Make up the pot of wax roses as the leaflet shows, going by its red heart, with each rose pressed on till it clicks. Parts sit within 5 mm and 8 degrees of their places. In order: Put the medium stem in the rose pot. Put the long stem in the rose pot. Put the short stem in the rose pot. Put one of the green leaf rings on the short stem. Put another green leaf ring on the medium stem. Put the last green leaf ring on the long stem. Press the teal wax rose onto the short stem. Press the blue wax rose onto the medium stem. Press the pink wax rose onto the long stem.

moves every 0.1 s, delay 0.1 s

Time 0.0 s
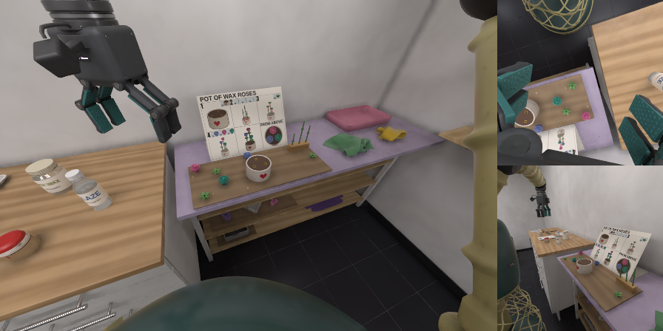C542 R451540316500600501403500525112e572487311

hold
R503501503500501500500
R508502507500503500500
R517504515500507500500
R527506523500510500460
R535509530500513500460
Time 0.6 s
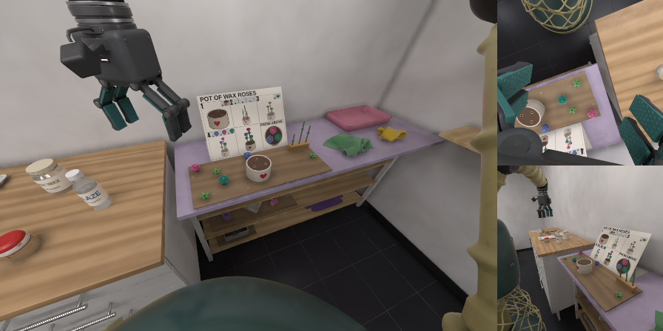C542 R456541320500600501405500532109e576488311

R540510534500515500460
R540510535500516500460
R540510535500516499460
R540511535500515499470
R540511535500515500500
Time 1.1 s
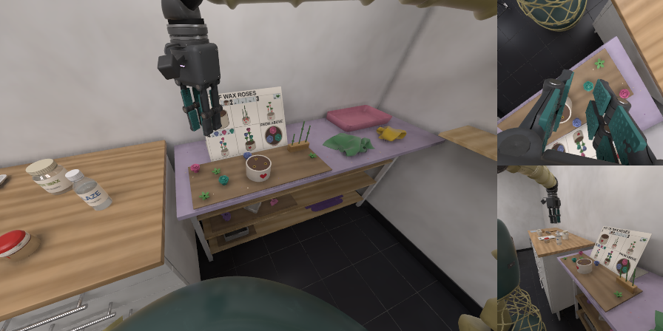C542 R478547339500600500418500557024e593493309

R540511535500516500500e526506493
R540511536500516499500
R539511535501515499500
R540512535501515499500
R541512535500516500500
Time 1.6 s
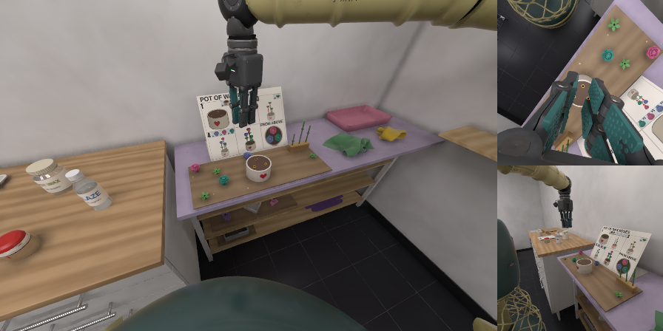C542 R499553358500600500438500578017e608497306

R540511536500516500500
R540512536500515499500
R539512535501515499500
R539513535501516499500
R540513535501516500500
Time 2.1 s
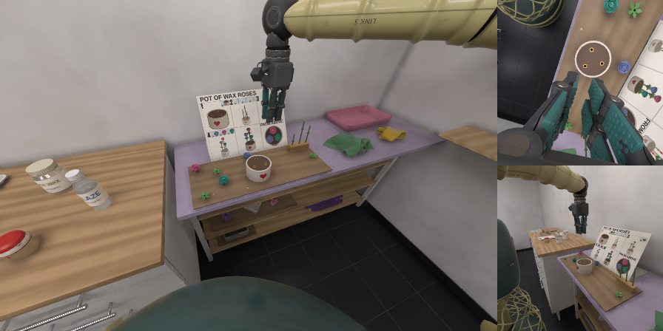C542 R522559377500600500463500593017e618503305

R540514535500515500500
R540514535500515499500
R538514534501516499500
R538514534501515499500
R539515535501515500500
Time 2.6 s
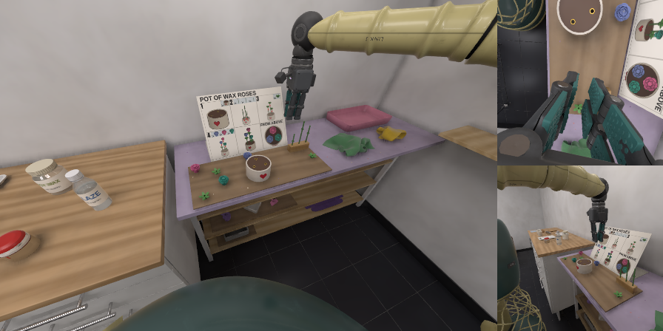C542 R543566395500600500492500600017e624509305

R539516535500515500500
R539517535500515499500
R537517534501515499500
R537520534501515499500
R537522533501515499500
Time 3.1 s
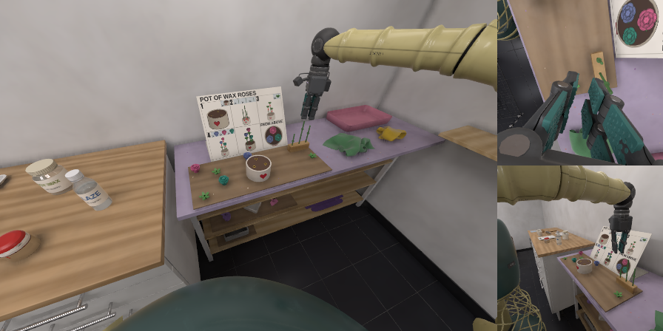C542 R565575414500600499519501598017e626516309

R533523530501513500500
R525522524501510500500
R517519516501507499500
R508515509501504499500
R501509503
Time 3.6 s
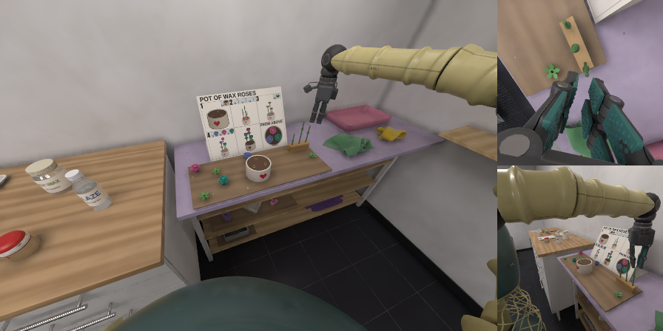C542 R579586426499600500537501593017e625525315

hold
R499500500
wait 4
R499499500
hold
hold
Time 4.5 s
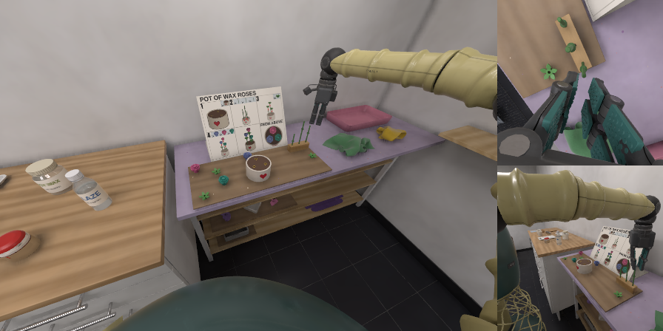C542 R580588427500600500539500592017e625526315

R499501500
R498505500
R497510501
R497516501
R499520500
R500518499
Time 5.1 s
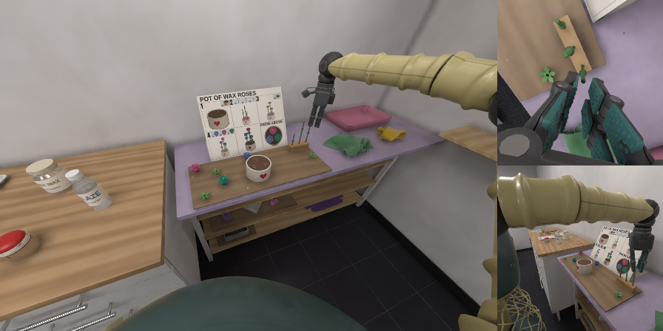C542 R579592427500600500539500592017e625527316

R500512500
R500506500
hold
hold
R499499500500500500483
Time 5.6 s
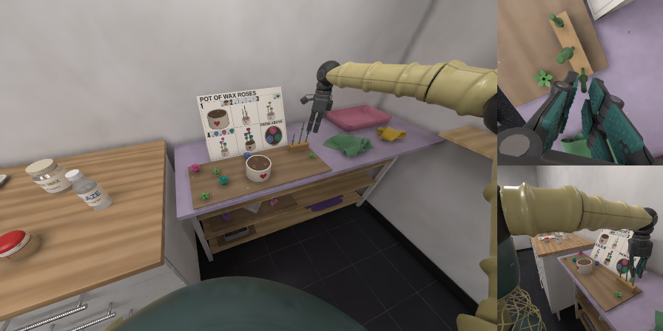C542 R579598427500600500539500592017e626530317

hold
hold
hold
R500499500
R500493500
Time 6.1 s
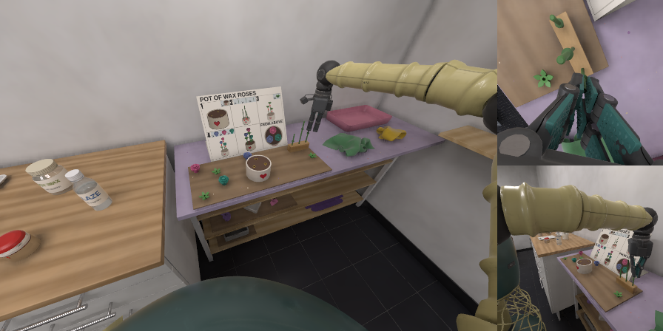C542 R579598427500600500539500592005e626530317

R500485500
R500472499
R499462499
R498461498
R495465494
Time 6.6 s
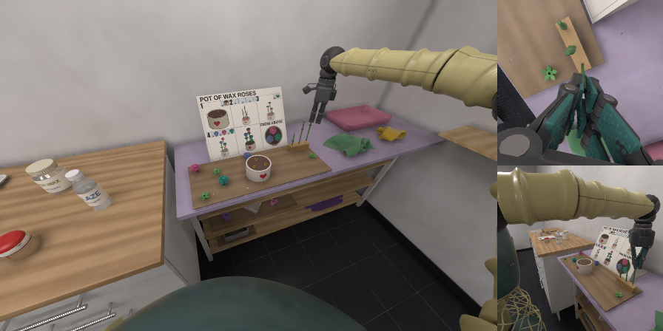C542 R578585427500600501539500592005e625525315

R489472482
R481477470
R473483461
R468488457
R465493458
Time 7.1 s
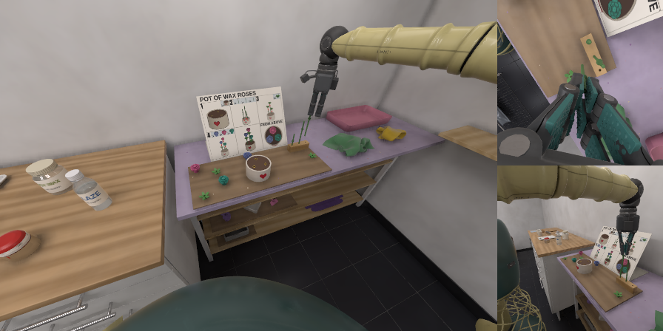C542 R571573416500600501539499592005e626516308

R463496460e501483486
R460498461
R458499463
R456502465
R455503467
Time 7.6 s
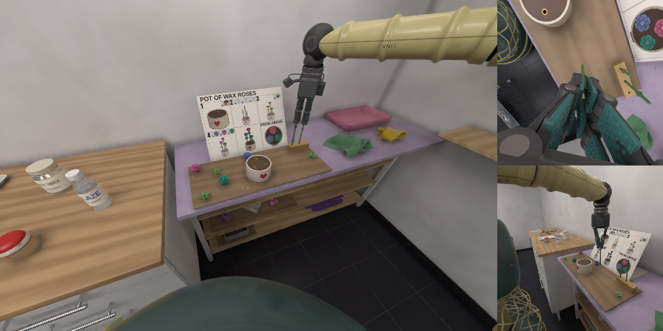C542 R549571393500600501539499592005e627507301

R453505470
R452506473
R450509475
R451510478
R457512483
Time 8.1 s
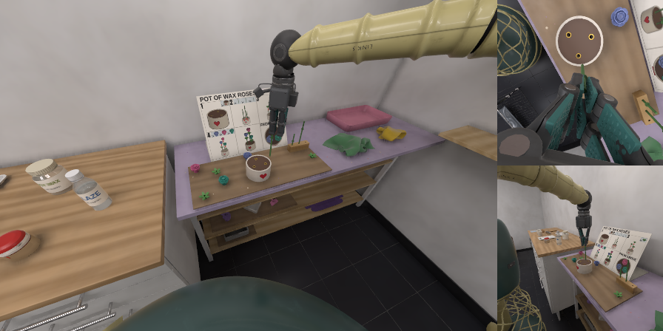C542 R523575378500600501539499592005e618501303

R465512487
R477512492
R487510495
hold
R499501500
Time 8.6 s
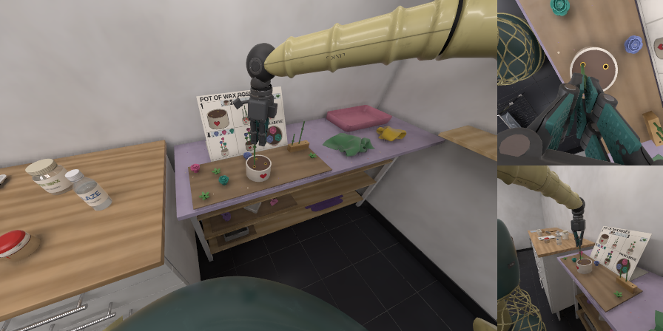C542 R510581373500600500539500592005e609500308

hold
hold
R500501500
R500502500
R501503501
R501503501
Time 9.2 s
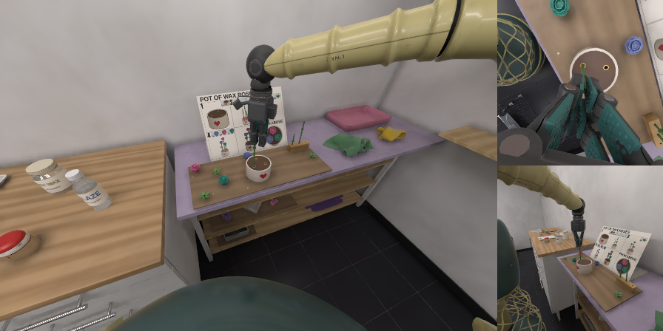C542 R510582373500600500539500592005e609500308

R501504500
R500505500
R500505500
R500506500
R500505500
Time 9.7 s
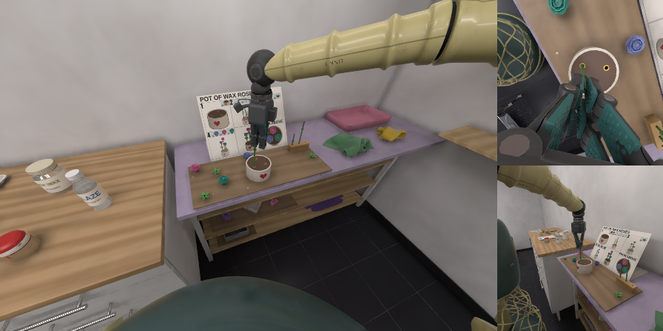C542 R510584373500600500539500592005e609501309

hold
hold
hold
R500503500
R500508500
R499513500
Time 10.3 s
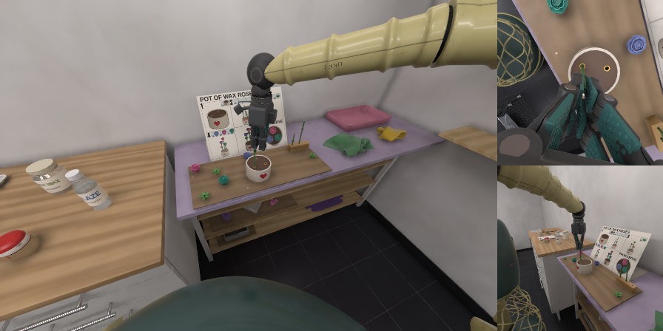C542 R510586373500600500539500592005e610502309

R499515500
R500513499
R500509499500500500510
R500504500500500500508
hold
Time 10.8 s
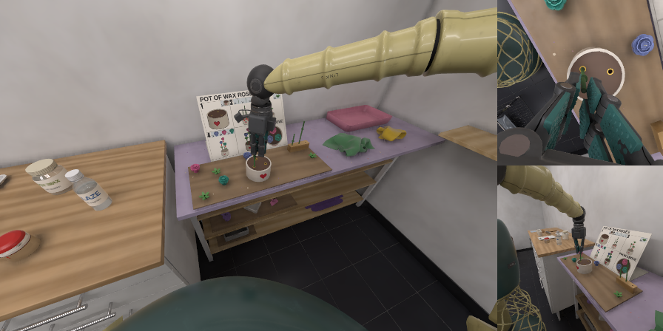C542 R510592373500600500539500592015e609504311

hold
R499498499
R499493499
R500486500
R503475503
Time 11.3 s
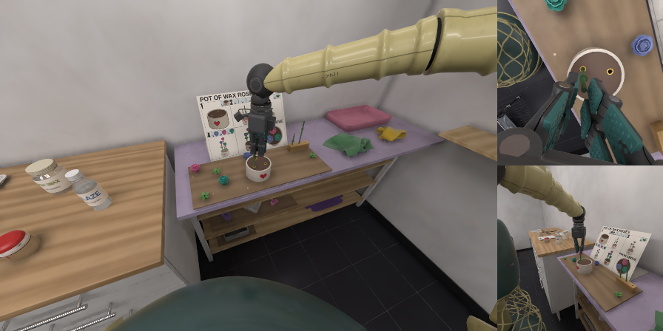C542 R510591373500600500539500592014e609504311

R507467506500500500503
R518467515
R528472524
R536480531
R539487534
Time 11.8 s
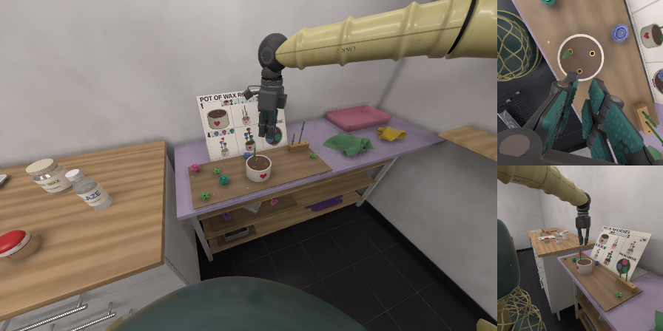C542 R518576379499600500539500592017e613501307

R540492535
R540496535
R541500536
R541502536
R540504535
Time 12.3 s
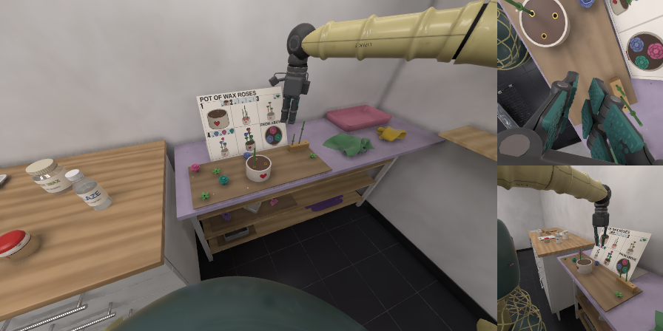C542 R541572400499600500539500592017e619507307

R540506535
R540509535
R540512534
R534513530
R526514524
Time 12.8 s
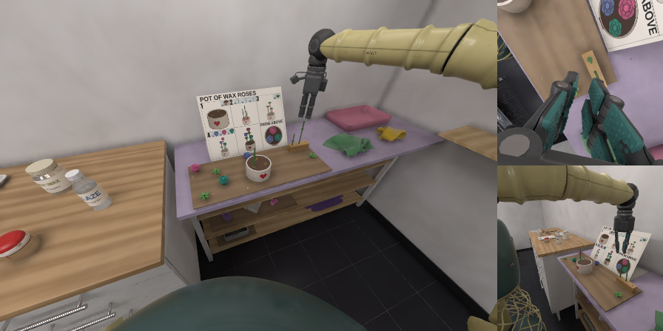C542 R563576418499600500539501592017e622516312

R515512515
R508510507
R502506502
hold
hold
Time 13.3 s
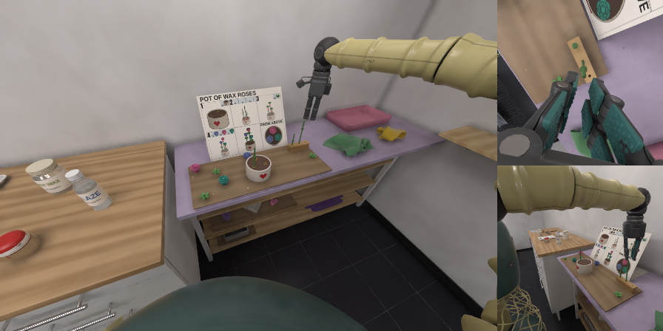C542 R570581424500600500539500592017e622521315

hold
R498505500
R497511501
R498518501
R499521500
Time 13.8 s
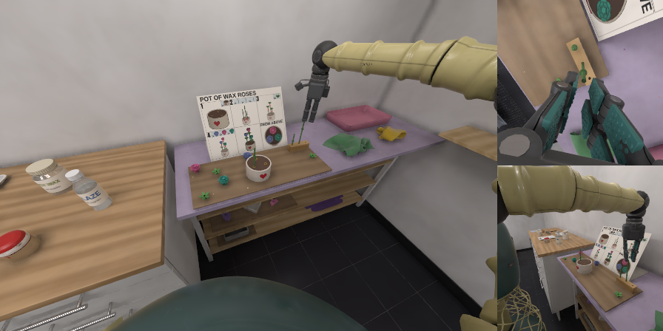C542 R569584424500600500539500592017e622522315

R500518500
R500511500500500500500
R499505500
hold
R500500499500500500483
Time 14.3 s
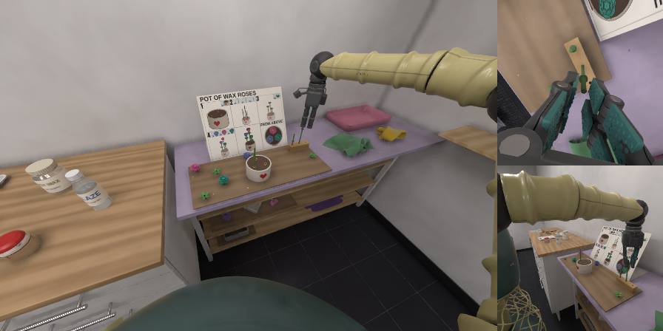C542 R569591424500600500539500592017e623525316

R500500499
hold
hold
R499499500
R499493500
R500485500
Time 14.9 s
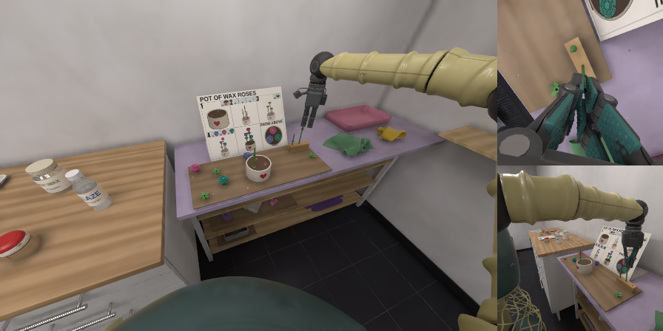C542 R569591424500600500539500592005e623525316

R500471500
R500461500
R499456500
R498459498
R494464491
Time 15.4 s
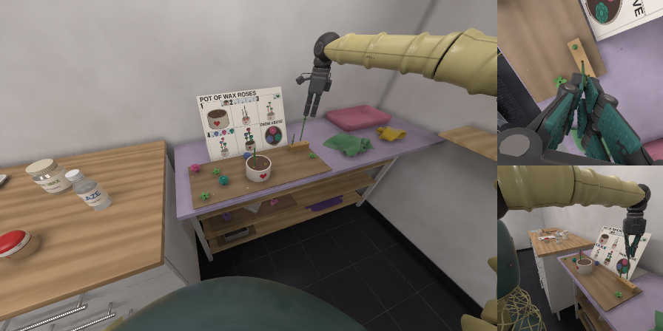C542 R569575424500600500539500592006e621519315

R488472480
R480480469e505480482
R472486461
R465493459
R462498461
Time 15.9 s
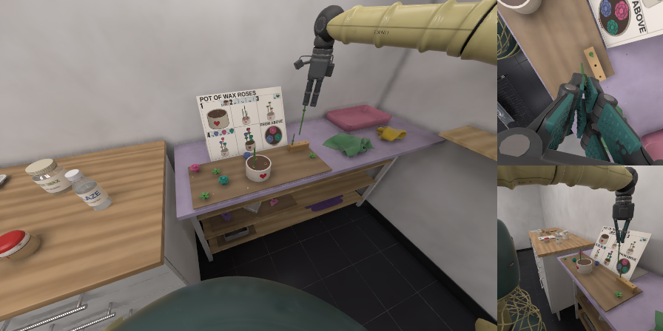C542 R561561412500600501539499592005e621509307

R460503465
R457505468
R453507472
R452508476
R451512480
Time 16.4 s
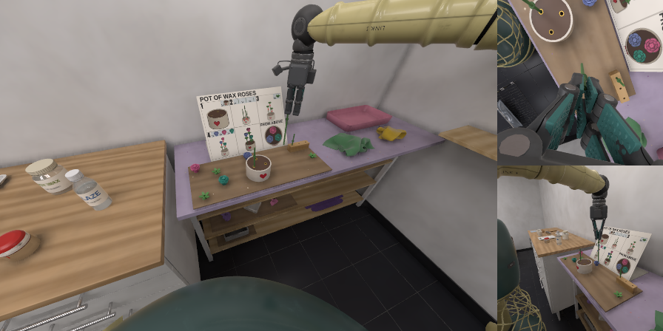C542 R539563394500600501539499592005e619502303

R451514484
R457515489
R466515493
R478514496
R488511498
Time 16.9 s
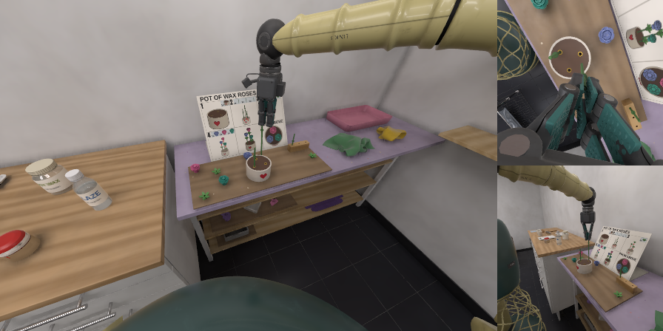C542 R517569386500600500539500592005e608500309

R496505499
hold
hold
R500500500
hold
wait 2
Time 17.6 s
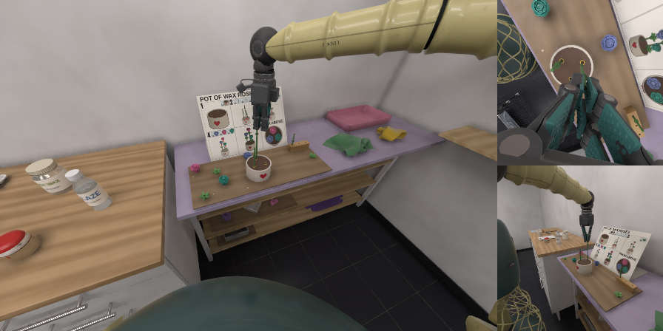C542 R512573385500600500539500592005e606501311

R501500500
hold
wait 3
R500502500500500501500
R500503501501500502500
R500505501
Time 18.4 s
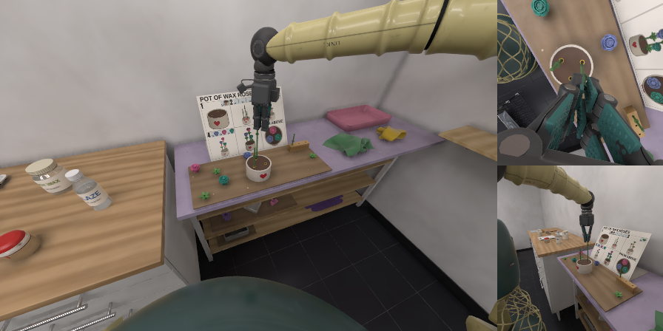C542 R513573385500600500539500592005e607501310

R500505500
R499506499
R500506500
hold
hold
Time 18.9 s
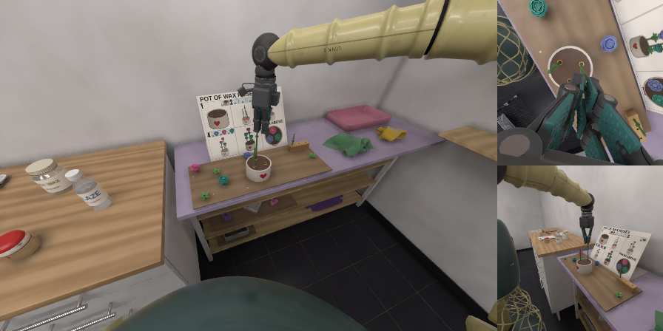C542 R513577386498600501539500592005e608503311

hold
hold
R499504499
R499508499
R500513500
R500515500
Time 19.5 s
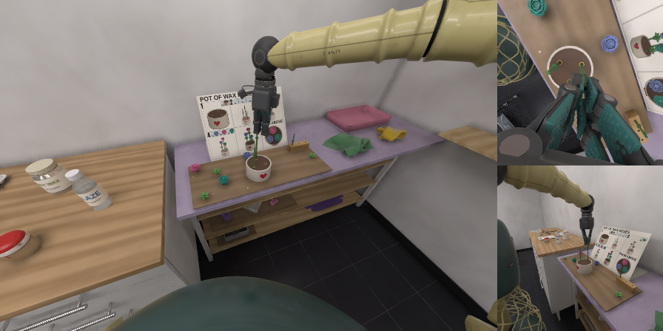C542 R513578386498600501539500592005e608503311

R500513500
R500508500500500500510
R500504500500500500508
hold
hold
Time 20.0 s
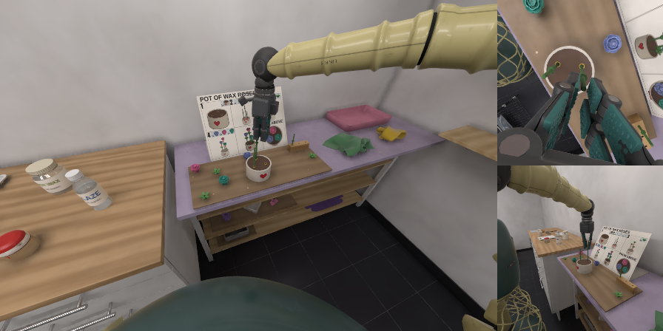C542 R513584386498600501539500592014e608505313

R499499499
R499494499
R500487501
R504479504
R510475507500500500503
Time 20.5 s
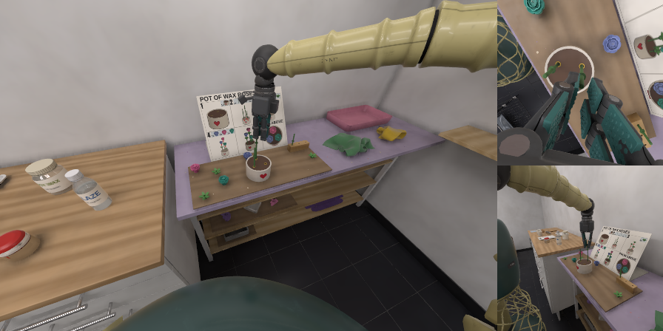C542 R513582386498600501539500592014e608505312

R520479515
R530487523
R537498528499500499500
R540506530
R538513530
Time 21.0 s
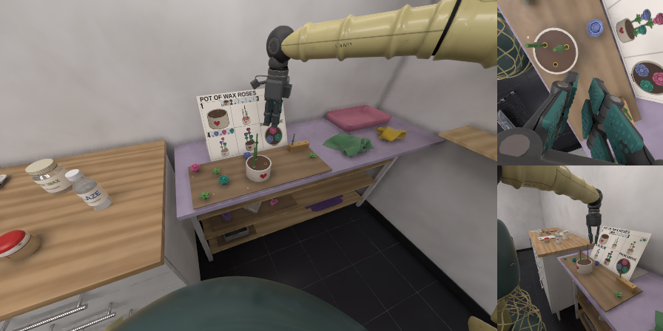C542 R525573395498600500539500592017e612506311

R538517529
R538520529
R538522528
R536524527501500499500
R533525525e504515507
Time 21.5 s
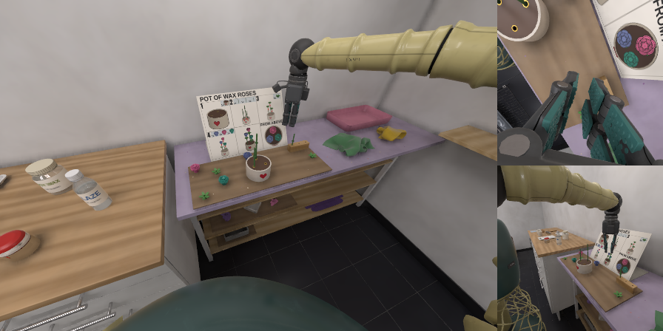C542 R546582411498600500539501592017e618515314

R526524520500500499500
R521522515
R512517510501500499500
R506512505
R501506501
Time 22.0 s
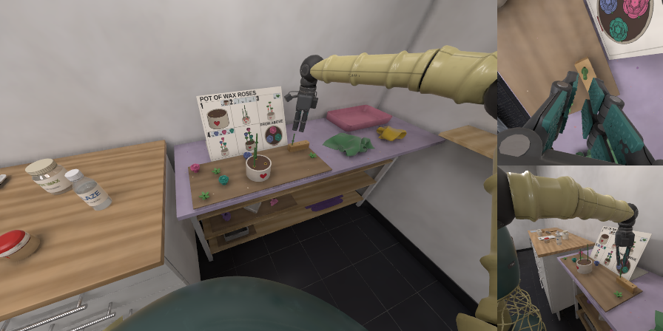C542 R559594421500600499539501592017e620523317

hold
hold
hold
R500505499
R500511499
